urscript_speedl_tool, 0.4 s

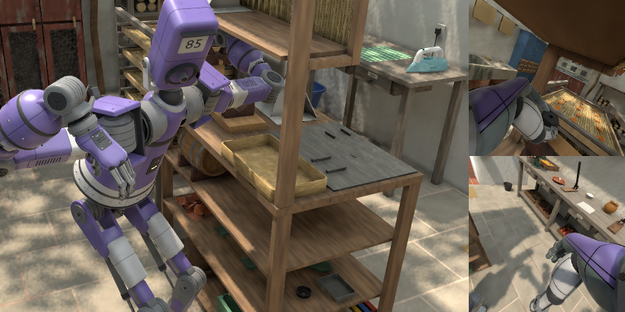R -248 605 1073, -5 97 25, 85 17 -50, 80, tips 15 -1 124, 21 95 125, 4 94 125, -12 95 122. L -89 563 2254, 6 46 89, 96 21 -17, 16, tips 15 -25 124, 15 -68 125, 6 -43 72, -10 -40 63. Base. Camera 864, 2 44 90, 100 -5 0

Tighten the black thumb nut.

speedl(in_tool([0.000, 0.000, 0.000, 0.00, 0.00, 0.00]), a=5) # right
rq_move(42) # right
set_thumb([0.000, 0.000, 0.000]) # right
set_index([0.000, 0.000, 0.000]) # right
set_middle([0.000, 0.000, 0.000]) # right
set_ring([0.000, 0.000, 0.000]) # right
speedl(in_tool([0.000, 0.000, 0.001, -0.13, 0.03, 0.07]), a=5) # left
rq_move(254) # left
set_thumb([0.001, -0.008, -0.003]) # left
set_index([0.003, 0.005, -0.002]) # left
set_middle([0.000, -0.001, -0.011]) # left
set_ring([0.000, 0.000, -0.009]) # left
set_base([0.000, 0.000, 0.000])
